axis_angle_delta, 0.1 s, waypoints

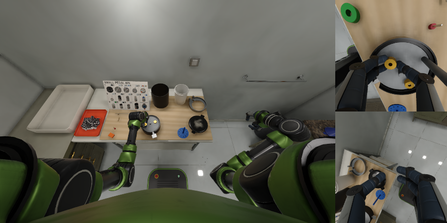R 404 -498 1216, 31 -15 -94, -87 -45 -22, 24, tips 0 -21 145, 12 20 146, -12 20 146. L 525 193 934, -5 2 -100, 94 -33 -6, 16, tips 0 18 145, 12 -16 146, -12 -15 146. Base. Head 0 58. Camera 102 -1 1822, 53 0 -85, 0 -100 0

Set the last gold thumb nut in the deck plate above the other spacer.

right position: 0.0 0.0 0.0; rotation: 0.04 0.08 1.00 0.9; gripper: 2.5; thumb: 0.0 0.0 0.0; index: 0.0 0.0 0.0; middle: 0.0 0.0 0.0
left position: 0.1 0.1 -0.9; rotation: 0.15 -0.45 -0.88 0.7; gripper: 0.1; thumb: 0.0 -1.3 -0.5; index: 0.0 1.1 -0.4; middle: 0.0 1.1 -0.4
base: 0.0 -0.1 0.0
head: -0.4 0.1
